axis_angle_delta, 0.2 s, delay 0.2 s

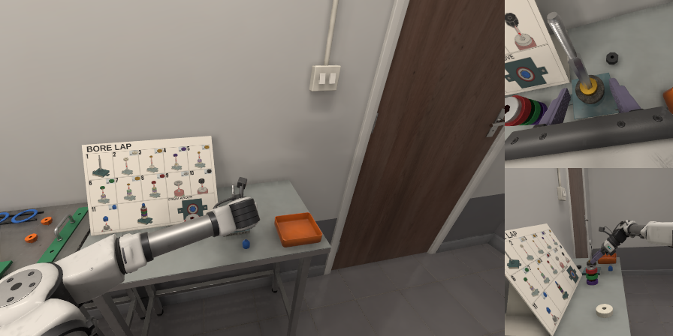R 799 -80 70, 76 0 -65, 0 -100 0, 67. Base. Camera 258 -20 551, 85 -19 -50, -22 -98 0

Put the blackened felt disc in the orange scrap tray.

position: 1.0 0.0 -1.0; rotation: -0.33 -0.64 -0.70 0.2
